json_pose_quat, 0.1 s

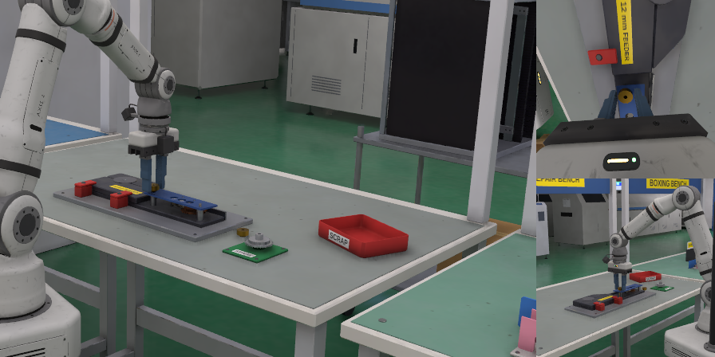R 469 201 69, -1 -1 -100, 96 29 -1, 31. Camera -448 -1467 592, 57 78 -25, 81 -58 5
{"arm": {"position": [0.469, 0.201, 0.069], "rotation": [0.001, 0.596, 0.803, -0.007], "gripper": 0.031}}

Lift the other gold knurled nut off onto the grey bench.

{"arm": {"position": [0.469, 0.201, 0.070], "rotation": [-0.001, 0.611, 0.792, -0.007]}}
